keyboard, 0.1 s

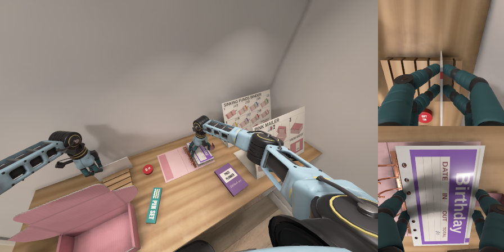R 66 650 481, 0 100 0, 91 0 42, 100, tips 19 -58 132, 19 58 133, -19 58 133, -19 -58 133. L -450 574 304, 0 100 0, -49 0 87, 1, tips 18 9 131, 19 -8 132, -19 -8 132, -19 10 131. Base. Camera 1484, 0 68 73, 100 0 0

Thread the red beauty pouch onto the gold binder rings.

R> f2 x15 L> x1 thumb 0 -3 -2 index 0 5 -3 middle 0 7 -3 ring 0 -4 -3
